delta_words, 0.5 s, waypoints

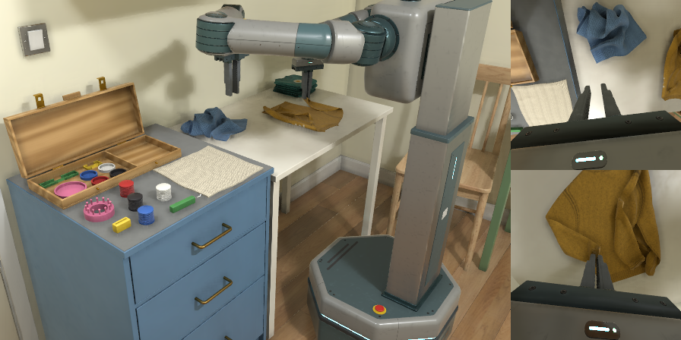R 227 722 2095, 0 100 -1, -93 0 -36, 5. L -75 576 1714, -1 100 0, 63 1 78, 26. Base. Camera 1548, 0 46 89, 100 -1 0

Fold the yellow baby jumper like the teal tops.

R left 41 down 1 near 46 cw 7 open 2 L right 0 B500500500
